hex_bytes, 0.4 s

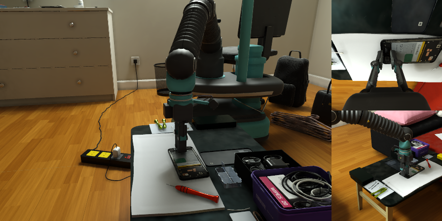R 38 323 634, 0 100 0, 19 0 -98, 19. Camera 350, -1 32 95, 100 2 0

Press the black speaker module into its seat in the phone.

80A7F97FE800800800C0C
